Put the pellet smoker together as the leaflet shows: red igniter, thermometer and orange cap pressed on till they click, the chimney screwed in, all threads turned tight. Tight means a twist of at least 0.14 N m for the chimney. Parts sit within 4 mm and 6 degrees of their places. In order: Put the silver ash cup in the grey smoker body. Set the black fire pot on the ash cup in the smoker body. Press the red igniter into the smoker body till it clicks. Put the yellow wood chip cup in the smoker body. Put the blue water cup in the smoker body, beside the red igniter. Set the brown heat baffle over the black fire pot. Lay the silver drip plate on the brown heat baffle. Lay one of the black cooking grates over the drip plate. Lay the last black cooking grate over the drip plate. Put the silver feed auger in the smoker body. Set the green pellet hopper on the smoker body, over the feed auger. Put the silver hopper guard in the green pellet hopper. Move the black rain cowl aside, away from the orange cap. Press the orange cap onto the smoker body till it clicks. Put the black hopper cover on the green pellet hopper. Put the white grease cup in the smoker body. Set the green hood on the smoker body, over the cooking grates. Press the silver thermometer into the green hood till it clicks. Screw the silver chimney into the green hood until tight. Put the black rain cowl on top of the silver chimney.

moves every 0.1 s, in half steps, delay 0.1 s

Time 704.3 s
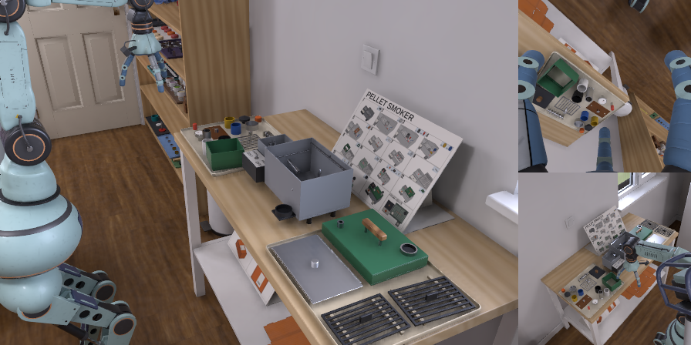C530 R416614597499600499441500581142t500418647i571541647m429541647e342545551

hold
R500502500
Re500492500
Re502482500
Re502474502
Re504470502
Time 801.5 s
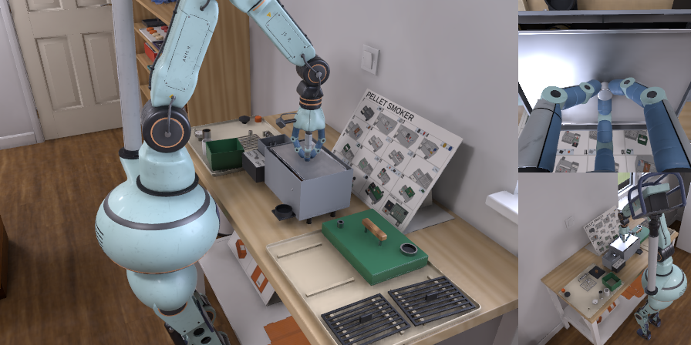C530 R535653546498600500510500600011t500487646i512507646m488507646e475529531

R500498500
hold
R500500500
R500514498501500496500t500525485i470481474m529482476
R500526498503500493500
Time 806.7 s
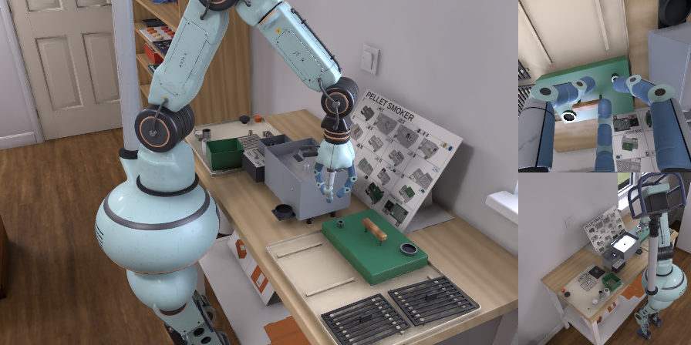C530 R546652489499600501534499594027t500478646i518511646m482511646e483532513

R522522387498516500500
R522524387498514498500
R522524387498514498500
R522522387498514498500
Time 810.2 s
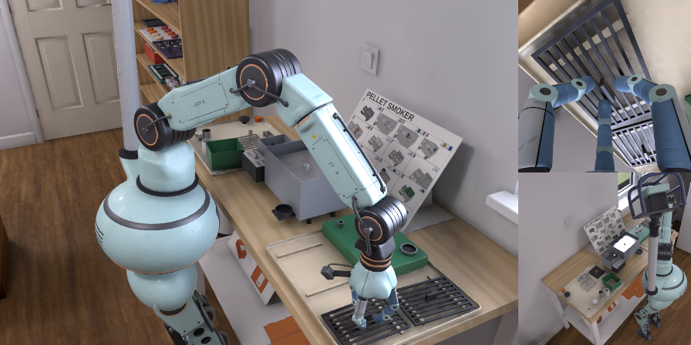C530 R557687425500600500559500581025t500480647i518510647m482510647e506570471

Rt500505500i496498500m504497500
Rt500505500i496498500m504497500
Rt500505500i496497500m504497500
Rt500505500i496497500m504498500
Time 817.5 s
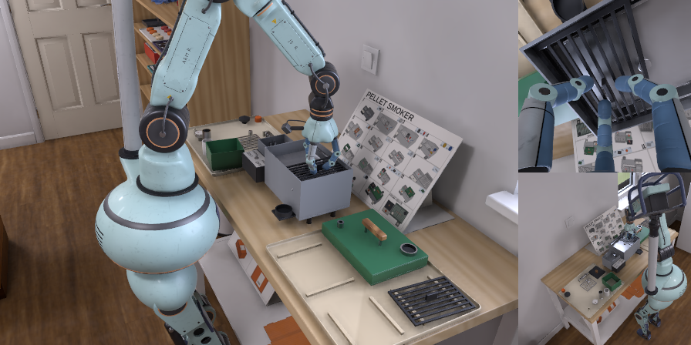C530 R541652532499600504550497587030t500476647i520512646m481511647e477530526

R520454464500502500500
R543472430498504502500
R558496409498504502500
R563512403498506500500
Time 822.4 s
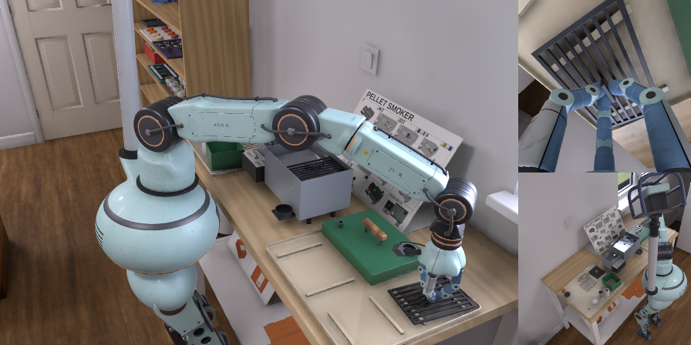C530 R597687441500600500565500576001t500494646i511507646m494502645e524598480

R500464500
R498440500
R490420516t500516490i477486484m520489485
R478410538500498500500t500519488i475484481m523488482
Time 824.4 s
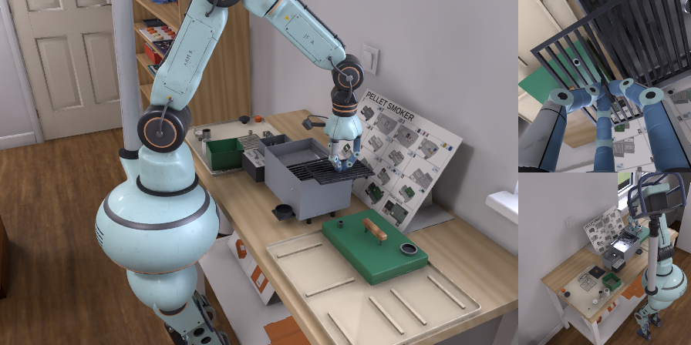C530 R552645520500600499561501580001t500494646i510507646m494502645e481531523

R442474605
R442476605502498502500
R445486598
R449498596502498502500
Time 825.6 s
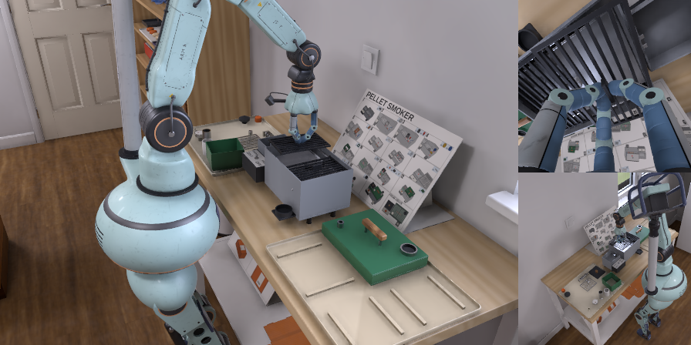C530 R530646558499600500559501581001t500494646i510507646m494502645e469527533

R499520492506486501500
R496526490506484501500
R499522494
R498516500502498500500
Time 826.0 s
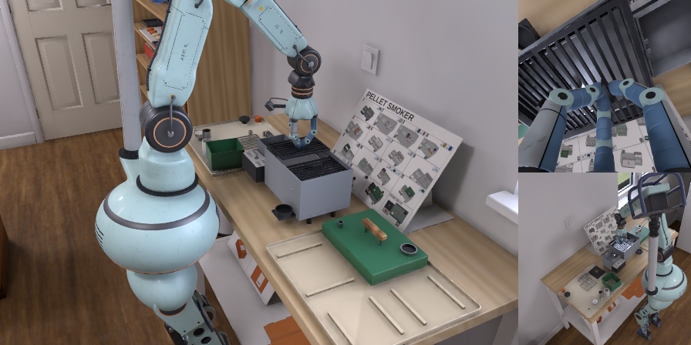C530 R530649557498600503552498585001t500494646i510507646m494502645e470528533

R499512504
R499510504
R498510500
R500510498
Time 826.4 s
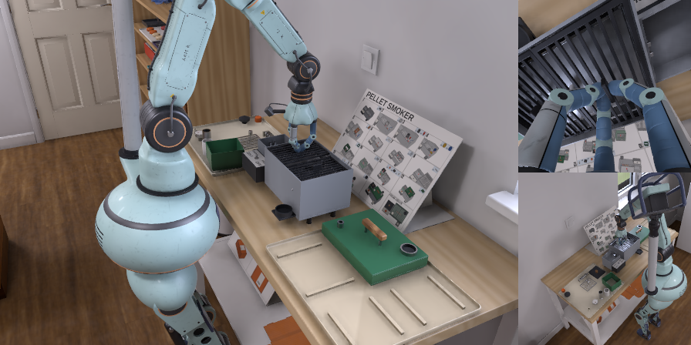C530 R530653557498600504552497586001t500494646i510507646m494502645e472528533

R500508498
R500504500
Rt500520486
hold
hold
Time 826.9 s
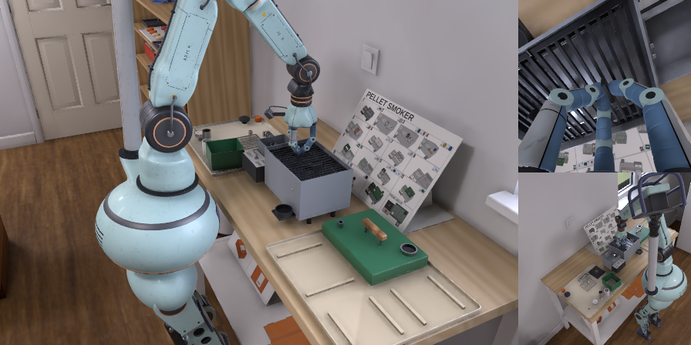C530 R530654557499600504552497586003t500492646i511507647m493502645e473529534

R500500500
Rt500516490i479487485m519490485
Rt500505497i492495496m507496496
Rt500499500i501500500m499500500
Rt500497500i503502500m497502500
Rt500496500i504502500m496503500
Rt500487500i510506499m490507500
Rt500485500m489508501
Rt500485500i505502500
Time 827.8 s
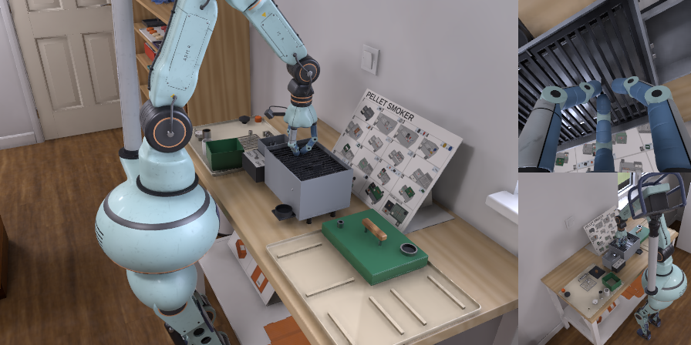C530 R530654557498600504552497586017t500485646i517511646m487506645e473529534

Rt500489501
Ri499498501
Rt500497500i498498499m502499499
Rt500508498i489493495m512494495
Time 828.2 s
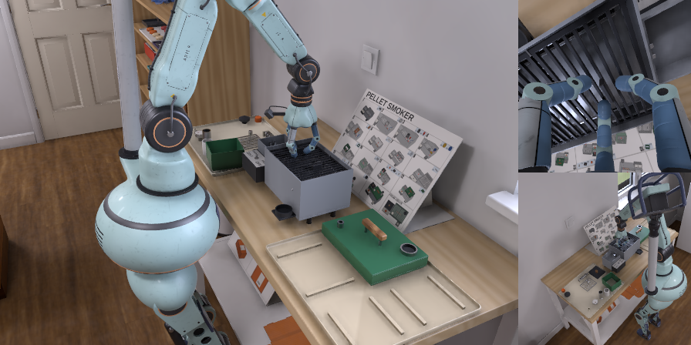C530 R530654557498600504552497586032t500474646i520512647m481511646e473529534

Rt500516494i481489489m520489489
Rt500520492i477487486m523487486
Rt500516493i482490489m518490489
Rt500490506i511507505m486512508
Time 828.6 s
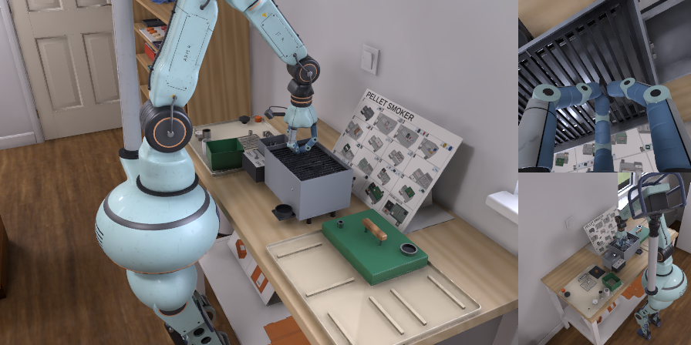C530 R530655557498600504552497586003t500489640i510505642m493500639e474529534

Ri513508507m482515510
Ri514509506m479517509
Rt500495502i506504503m489509504
Ri499500500m495504502
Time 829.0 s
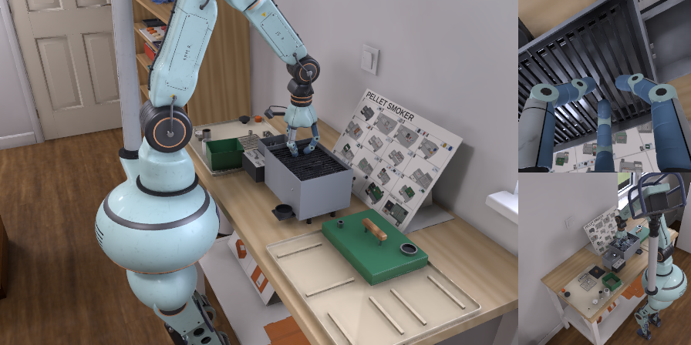C530 R530654557499600504552497586033t500478647i523513648m478513647e473529534

Ri497498499m498502501
R500498500
R500476500m499501501
R499450506m501500500
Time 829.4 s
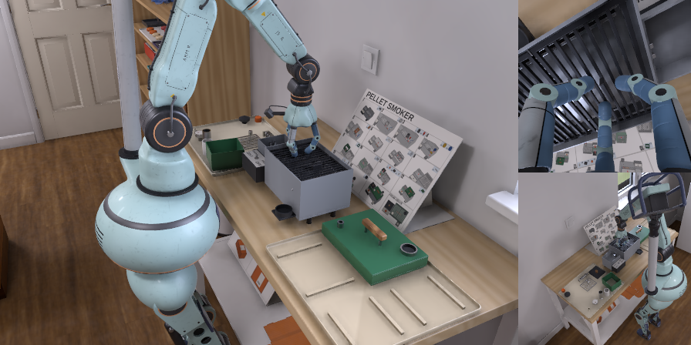C530 R529653557498600504552498586032t500477647i520511647m477514648e473529533

R492444540500506500500m503498499
R486456577498512500500t500495500i505503500m498500499
R482490602498516500500t500491500i507504500m495502499
R480520615500520500500
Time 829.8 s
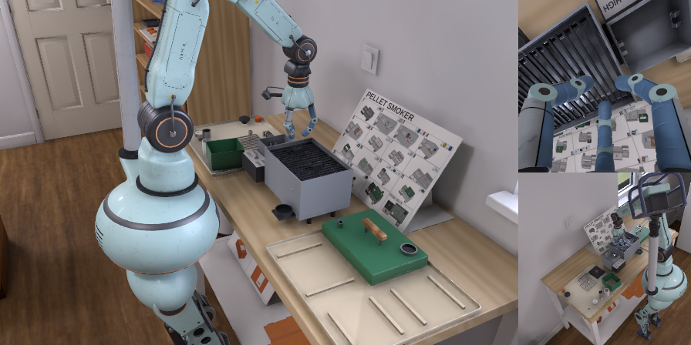C530 R528643568499600503557498582034t500475647i522512647m478513647e467527534

R479536621500522502500
R479540619500522502500
R479540619502524500500
R479540619502526500500
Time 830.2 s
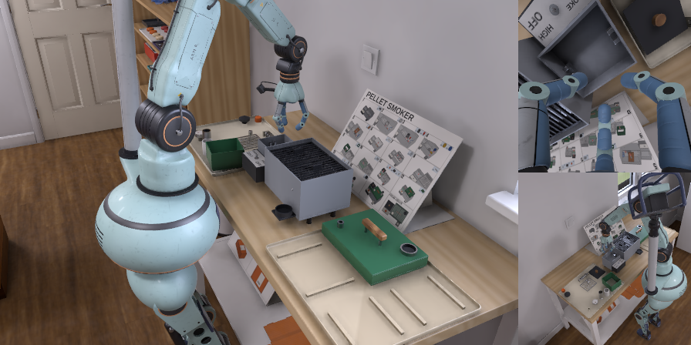C530 R523651594499600501569500572046t500468647i527515647m473515647e473531546

R479542619500526500500
R479542619500524500500
R479542621502524500500
R479542621502524500500
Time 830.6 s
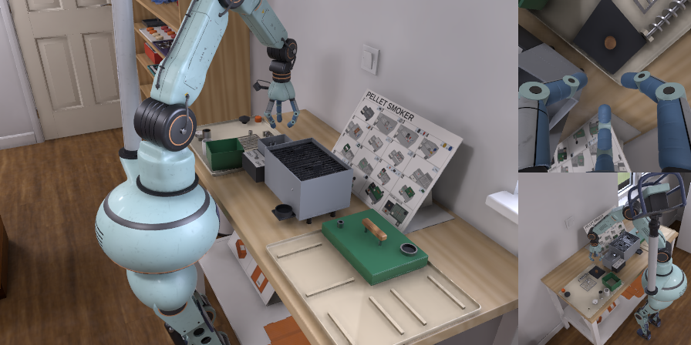C530 R518659620500600500582500558046t500468647i527515647m473516647e478540563

R479542619502520500500
R480540615502518500500
R483534596502514500500
R488526573502510502500
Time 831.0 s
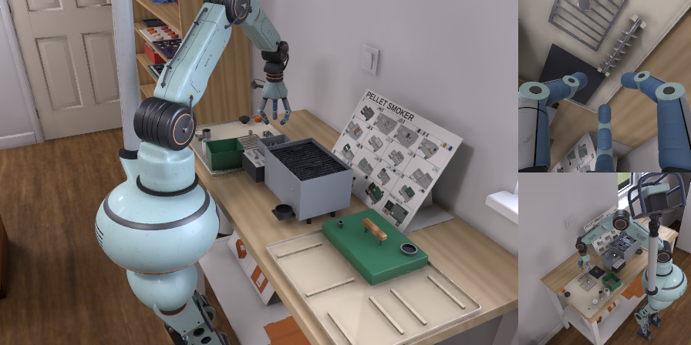C530 R514668647500600499590500544046t500468647i527515647m473516647e479557583

R493516542
hold
hold
hold
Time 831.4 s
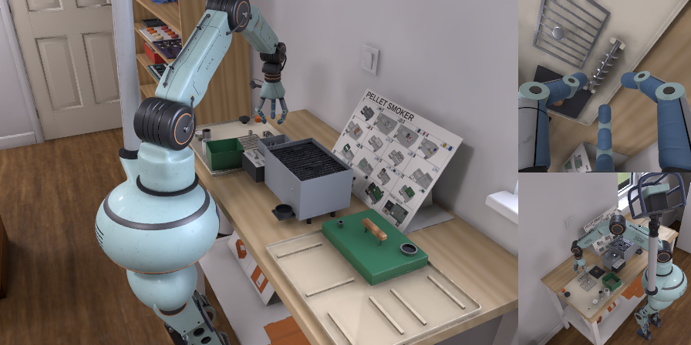C530 R512670652500600500591500542046t500468647i527515647m473516647e479561587

R504526499502502498500
R508550501
R506562501500502500500
R502564500
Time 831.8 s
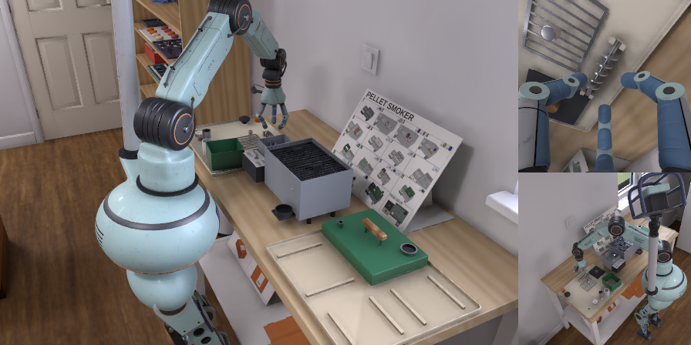C530 R513677652501600500591499541046t500468647i527515647m473516647e480563588

R500554500
R500540500
R500520500
hold
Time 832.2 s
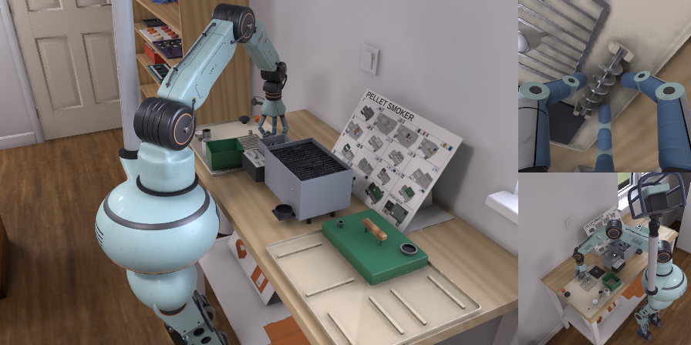C530 R514688652500600500591500541046t500468647i527515647m473516647e483569591

R500500500
hold
Rt500506500i494497500m505497500
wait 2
Rt500501500i494497500m505497500
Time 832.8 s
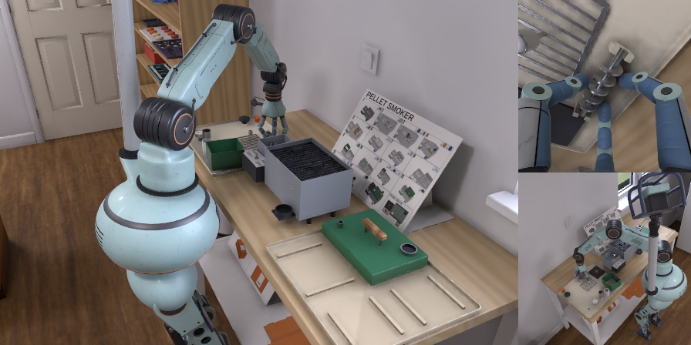C530 R513688652500600501591499541037t500472647i522513647m477513647e483570592

Ri494497500m505497500
Ri494497500m505497500
Ri497498499m505497499
Ri500499499m505497500
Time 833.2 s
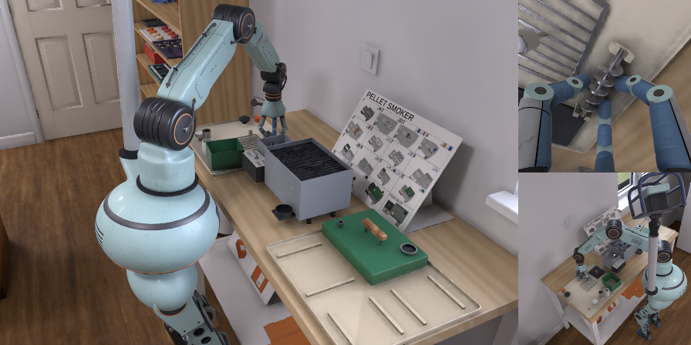C530 R514688652500600501591499541031t500472647i517511648m481511647e483570592

Rm505497500
Rm502499500
Rt500507498i493495497m505497497
Rt500512495i486491493m511494493
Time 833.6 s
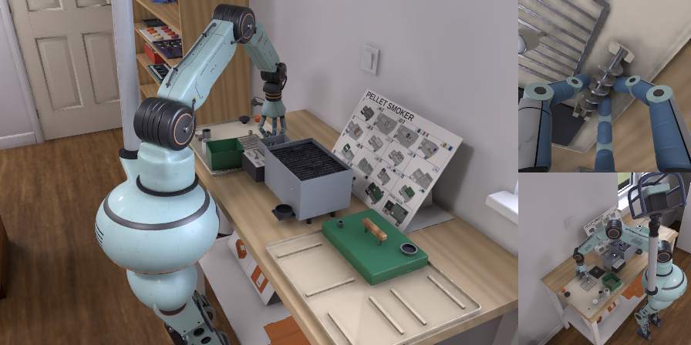C530 R514688652500600501591499541028t500472647i517511647m485509647e483570592

R500496500t500514495i485491492m513492492
R500468500t500511496i494495497m509493494
R500438498
R500414486t500511496m509491494
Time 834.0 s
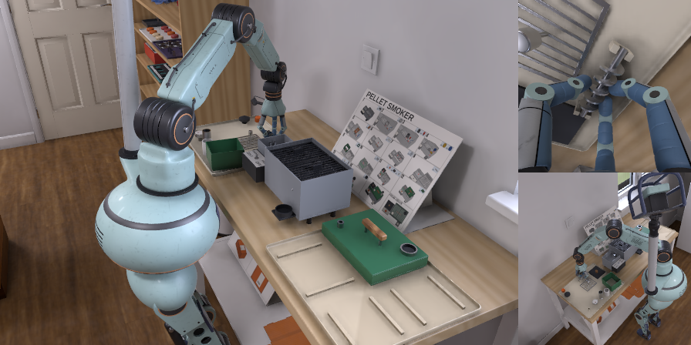C530 R514686652500600501591499541021t500474647i511508645m487509646e482568591

R501408469t500512496i492494496m510490494
R505412442t500514495i490494495m511489493
R505426418t500514494i489493494m511488492
R506444400
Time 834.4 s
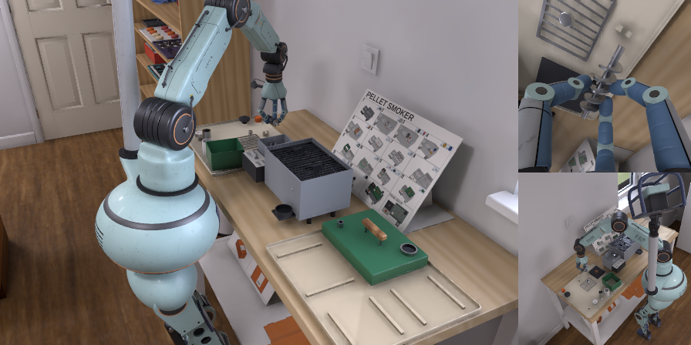C530 R514667645501600501591499541021t500474647i512508645m487509645e479555581

R508460389t500514494m511487492
R510468385
R509470383
R508474385
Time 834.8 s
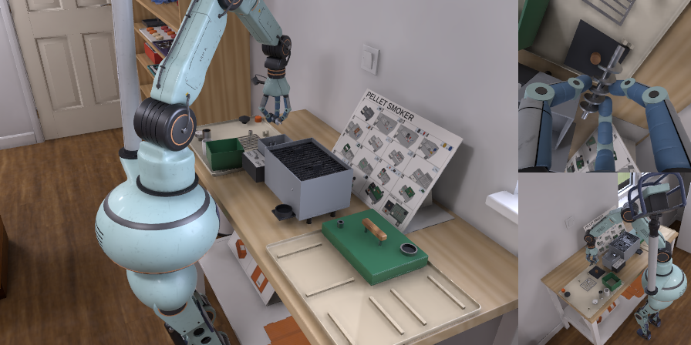C530 R516657622501600502591499541020t500474646i511507645m487509645e476540564

R508476385i491494495m511487492
R509482393
R508492401
R505510430m511486491
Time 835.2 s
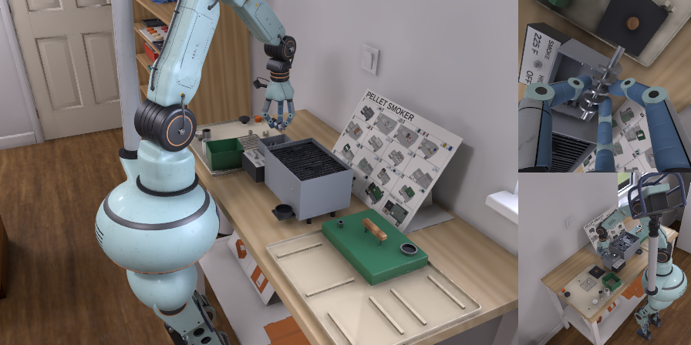C530 R517652598500600502591499541021t500474646i511507645m487508645e472532549

R503522457
R503518481
hold
R500500500498500500500
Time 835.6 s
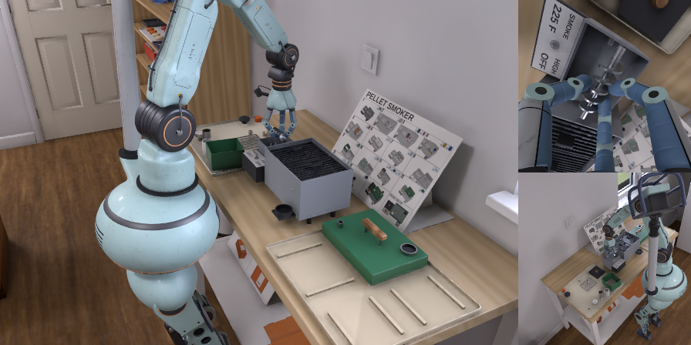C530 R518654587500600501591500541021t500474646i511507645m487508645e471531545

R500500500
R500502500i492495495m511486491
R501512496
R503522493498502500500
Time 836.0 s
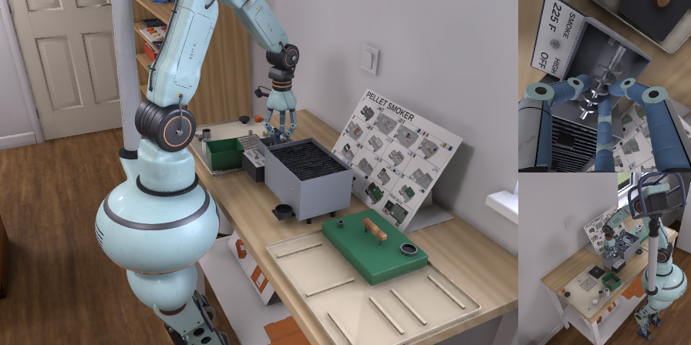C530 R518655587500600500591500541021t500474646i511507645m487508645e472531545

R505524495i493495496m511486491
R502520498498502500500
R500518500
R498514502
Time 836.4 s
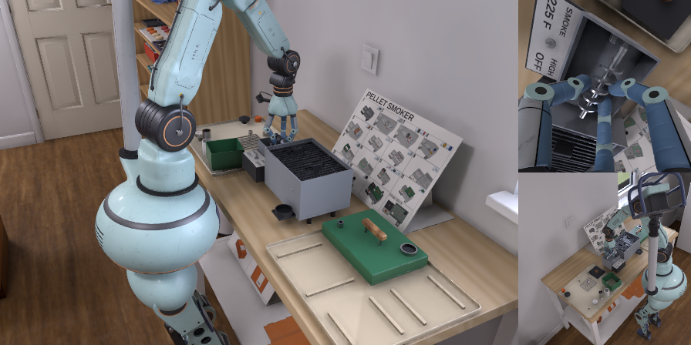C530 R519659586500600499592501540021t500474647i511508645m486507645e475532547

R499508504
R497504507502500500500i494495497m511486491
R498506502505500503500
R500512498509500505500
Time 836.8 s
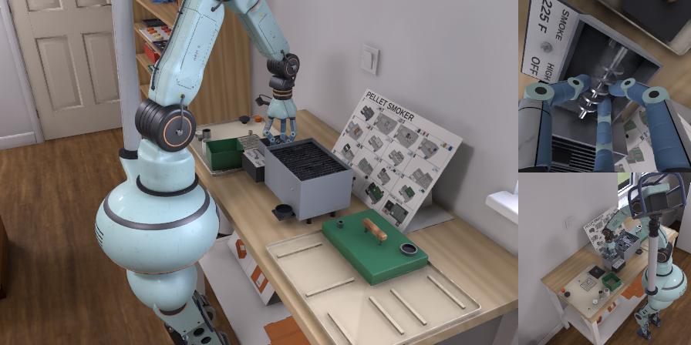C530 R518662587500600499592501539021t500474647i511508645m486507645e476533549

R501514496509500503500
R503516495507500503500
R502516498504500501500
R500516500
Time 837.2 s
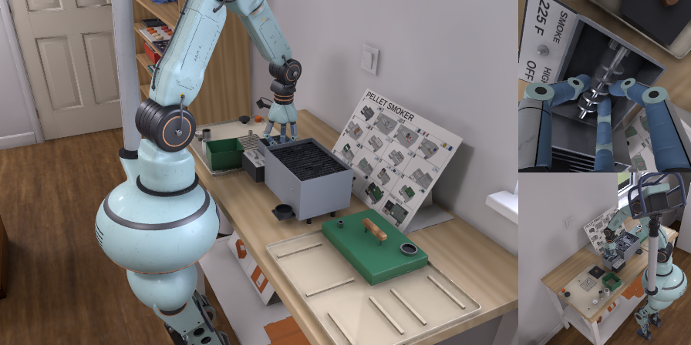C530 R518665587497600505592501539021t500474647i511508645m486507645e478534548

R500516500t500515494i495494497
R500516500
R500512500
hold
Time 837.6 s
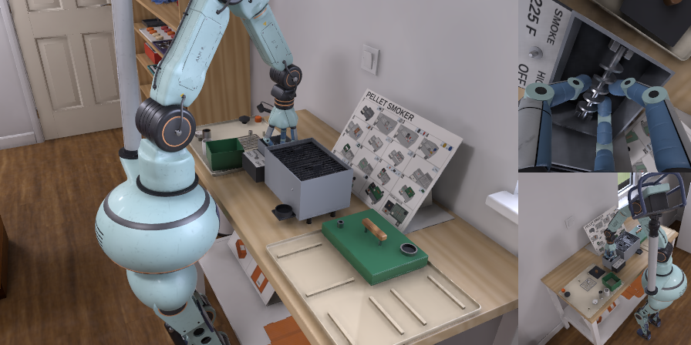C530 R519668587497600506592501539021t500474647i512507645m487507645e480536550

hold
Rt500512495i496496498m509491494
Rt500504498i499499499m503496498
Rt500499500i501500500m499500500
Rt500497500i503502500m497501500
Rt500495500i505502500m496502500
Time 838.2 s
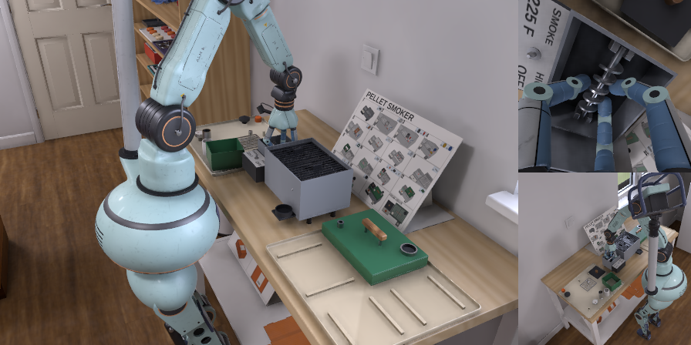C530 R519669587497600506592501539024t500471647i513508645m485509646e480536550

Rt500489500i517509501m485508501
Rt500492500i515508501m483509501
Rt500498500m484509500
Rm488506500
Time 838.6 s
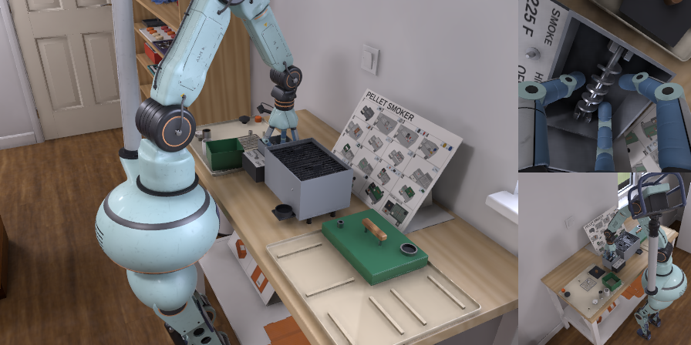C530 R519669587497600505592501539045t500465646i526515646m477514646e480536550

Rm489505501
Rm489504502
Rm488504502
R499502494m487504502
Rt500498500m487504502
Rm486503502
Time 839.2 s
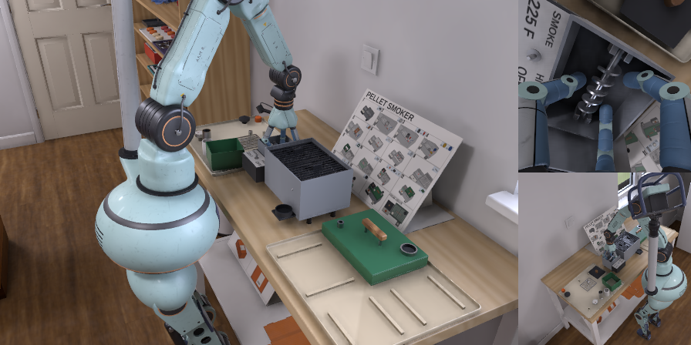C530 R518669587497600505592501540049t500467646i529517646m475517646e480536550

Rt500497501
Rm486502501
R501500494t500496501m486502501
R501492494
R501484494m486502501
R501474494m486501501
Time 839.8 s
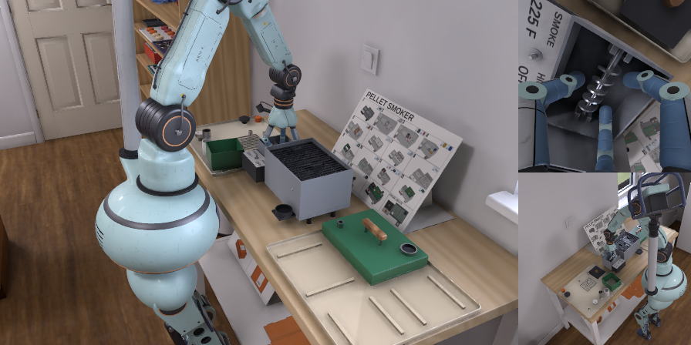C530 R518667587497600505592501540052t500464647i529517646m471518647e480536550

R501468496t500502500m488500501
R501460496t500503500
R502454498m498500500
R500448500m508498499
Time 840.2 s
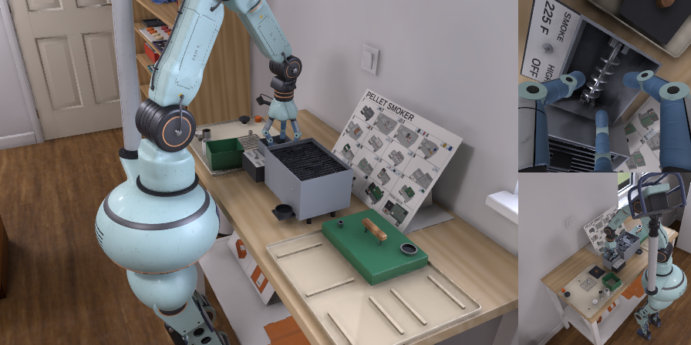C530 R518660586497600506592501539058t500466647i529517646m460518648e476533547

R500444500m510499499
R500444500m509499499
R496446501
R481460509
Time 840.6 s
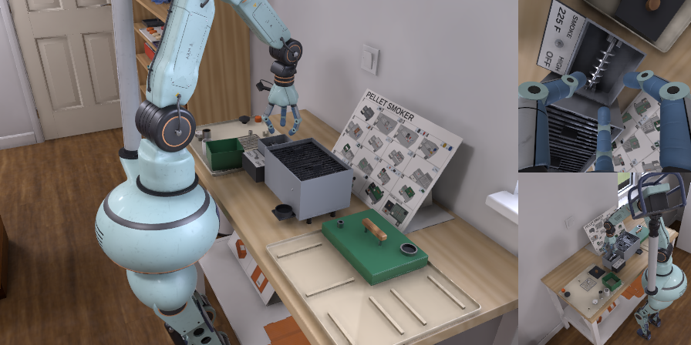C530 R518648586497600506592500539052t500467647i529517646m469517647e469529541

R464480516498502500500t500494500i505503501m496503500
R453498522t500482500i516509501m485509500
R449510525498504500500t500471500i525514500m475514500
R449518523t500467500i530517500m470517500
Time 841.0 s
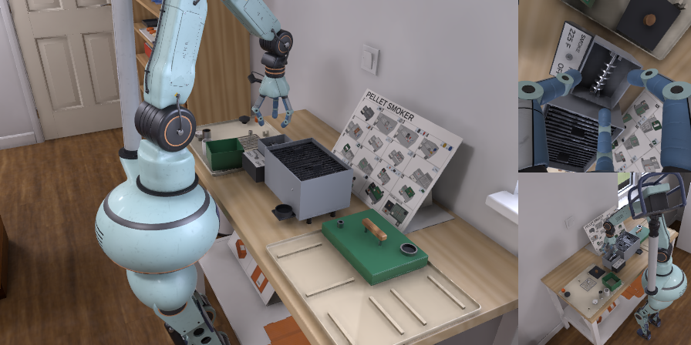C530 R509645591498600504593501537081t500451647i541524648m459524647e463527540

R449520523500504500500
R449522521498504500500t500487499
R451522520498504500500
R451524522i502501499
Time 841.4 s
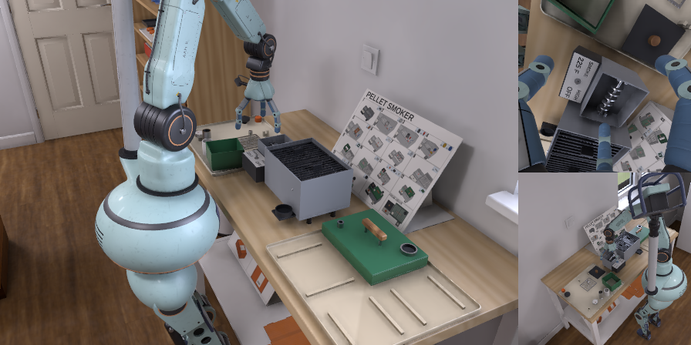C530 R499649595498600503594501535128t500428647i562536647m437536647e462527541

R451524522500504500500
R451524522498504500500
R451522522498504500500
R451524522
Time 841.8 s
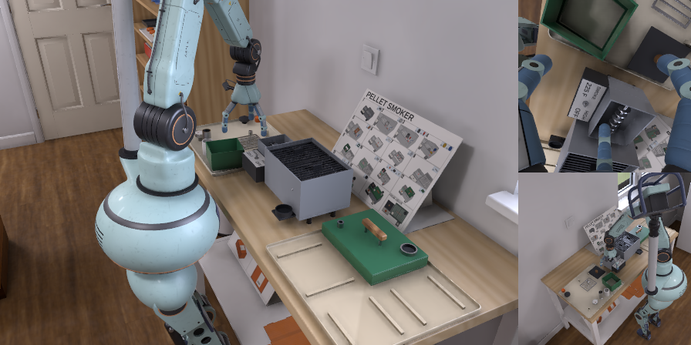C530 R489654599499600501595501533130t500427647i564537646m437536647e461528545

R451524520500504500500
R453522520
R457520519498502500500
R460518519498502500500
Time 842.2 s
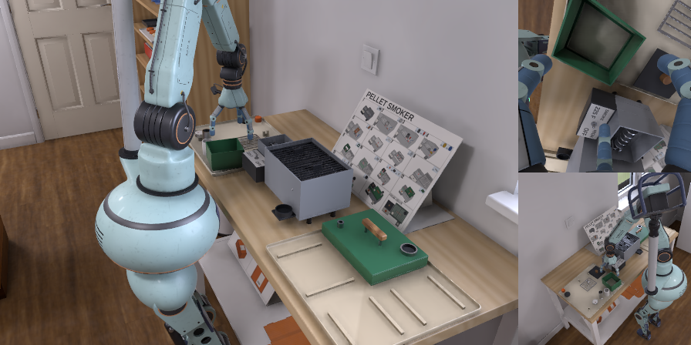C530 R478659604500600501595500530131t500427647i564537646m437536647e459529550

R466516516500502500500
R471514511
R477510510500502500500
R487506506
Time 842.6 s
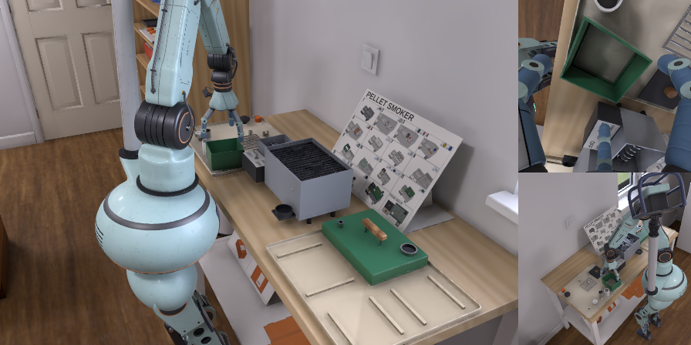C530 R471662607500600500596500529131t500427647i564537646m437536647e458530555

hold
hold
hold
R504530501
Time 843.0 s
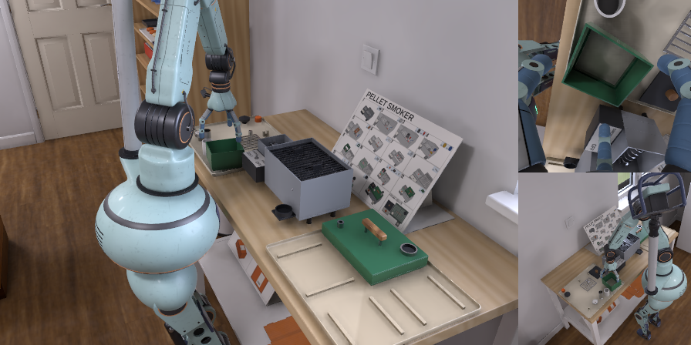C530 R470663607500600500596500528131t500427647i564537646m437536647e457531556

R507558503
R505568503
R500560502
R500536498
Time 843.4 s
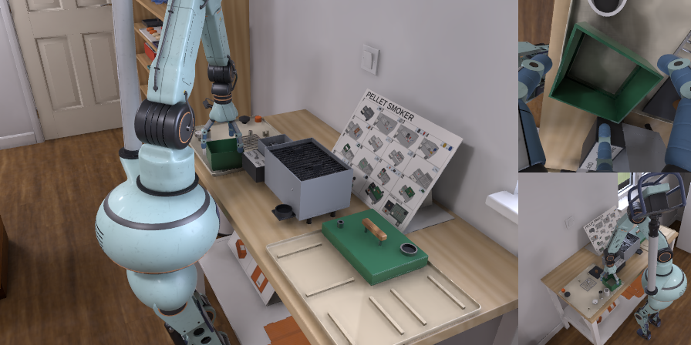C530 R471675608500600499596500528131t500427647i564537646m437536647e460535564

R500512498
hold
hold
Rt500506500i495497500m503498500
hold
